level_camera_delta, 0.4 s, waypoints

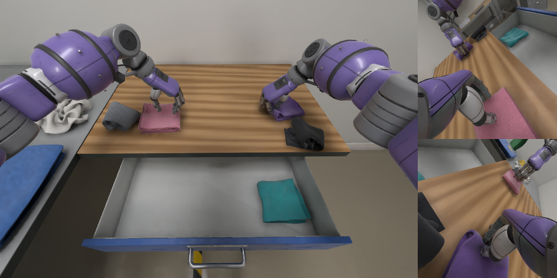R 238 413 500, 15 95 26, -98 18 -9, 4, tips 14 31 124, 23 50 125, 3 51 126, -13 49 122. L -142 365 440, -18 98 8, -98 -18 -9, 35, tips 14 -22 125, 21 -72 126, 4 -72 125, -12 -72 122. Base. Head 0 50. Camera 1235, 0 77 64, 100 0 0

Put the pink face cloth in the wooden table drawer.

R494477498500500500496t505532487i496483492m502490495r500498499 L515518509t500500500i500500500m500500500r500500500 B500500500 E500499
